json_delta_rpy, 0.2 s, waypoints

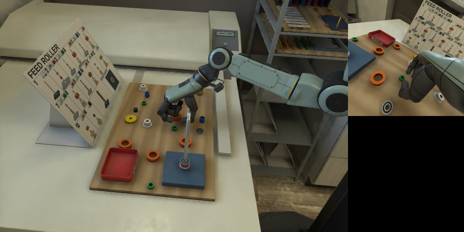R 587 -190 35, 5 19 -98, 100 -9 3, 13, tips 22 33 129, 23 79 130, 8 52 90, -13 48 79. Base. Camera 660 532 663, -7 -77 -64, -100 6 3

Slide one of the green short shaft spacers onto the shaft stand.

{"arm": {"position": {"x": 7.7, "y": 8.0, "z": -9.7}, "thumb": {"thumb_x": -0.1, "thumb_y": 0.2, "thumb_z": 0.0}, "index": {"index_x": -0.1, "index_y": 0.0, "index_z": -0.4}, "middle": {"middle_x": 0.0, "middle_y": 0.1, "middle_z": 0.2}, "ring": {"ring_x": 0.0, "ring_y": 0.0, "ring_z": -0.3}}, "base": {"forward": 0.1, "left": 0.0, "turn_left": 0.0}}
